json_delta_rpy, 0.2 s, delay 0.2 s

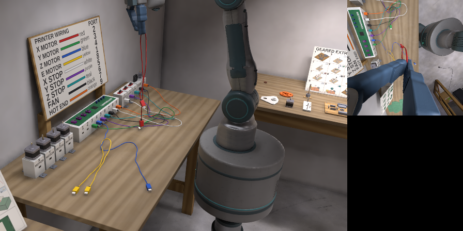R 461 -11 1352, -15 6 -99, -91 38 16, 0. Base. Camera -115 1342 1701, 26 -86 -43, -94 -33 7

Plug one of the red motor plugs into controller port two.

{}
